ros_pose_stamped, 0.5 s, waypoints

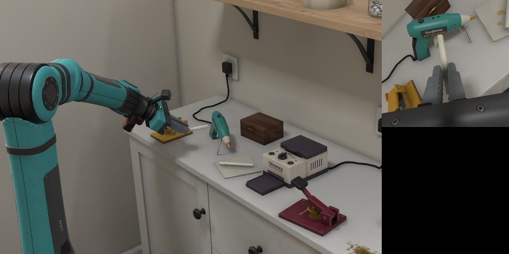R 640 305 87, 77 -18 -61, -42 -86 -28, 9. Camera -308 -1172 869, 50 76 -41, 82 -57 -7
pose: {position: {x: 0.6396, y: 0.3047, z: 0.0869}, orientation: {x: -0.858, y: 0.260, z: -0.441, w: 0.027}}
gripper: {position: 0.0091}

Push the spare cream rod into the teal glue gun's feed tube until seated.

pose: {position: {x: 0.6741, y: 0.3369, z: 0.1223}, orientation: {x: -0.705, y: 0.527, z: -0.471, w: 0.057}}
gripper: {position: 0.0002}
